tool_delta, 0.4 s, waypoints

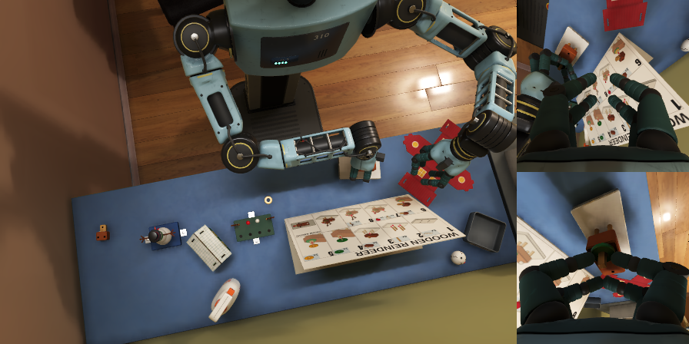R 324 1057 213, 28 95 -12, 32 3 95, 18, tips 19 -17 109, 19 17 110, -19 6 108, -19 -6 108. L 429 901 165, -19 96 -20, 67 -3 -74, 17, tips 18 17 131, 19 -16 131, -19 -17 131, -19 16 131. Base. Camera 1869, 0 98 18, 100 0 0

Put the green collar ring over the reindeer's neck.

R500500500500500500497t500500500i500499499m500499500r500500499 L500500500500500500499i500500500m500500500r500501500
